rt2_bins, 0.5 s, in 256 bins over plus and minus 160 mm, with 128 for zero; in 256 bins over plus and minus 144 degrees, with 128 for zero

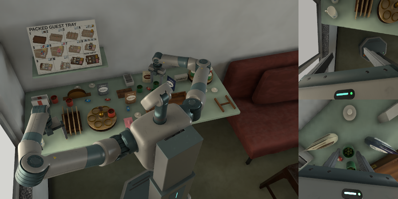R 634 -390 47, 0 0 -100, -87 -50 0, 66. L 345 494 290, 0 0 -100, 0 -100 0, 128. Base. Camera -576 509 1558, 54 -38 -75, -54 -84 4

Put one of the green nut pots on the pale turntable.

0 128 129 124 128 128 128 124 128 128 128 128 128 128 0 128 128 128
